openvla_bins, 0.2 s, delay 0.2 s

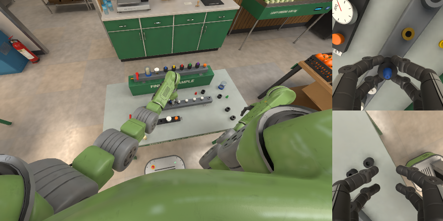R 517 52 723, 0 47 88, -29 84 -45, 29, tips 18 -23 147, 18 22 146, -18 22 147, -18 -22 147. L 38 -67 869, 1 47 88, -65 -67 36, 10, tips 19 13 146, 18 -14 146, -18 -13 146, -18 14 146. Base. Head -10 62. Camera 1635, 0 -47 -88

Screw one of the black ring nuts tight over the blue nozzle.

128 128 128 128 128 128 59 128 128 128 128 128 128 128 128 128 128 128 128 128 128 128 128 169 206 0 128 128 128 128 128 128 128 128 128 128 128 128 128 128 128 128 128
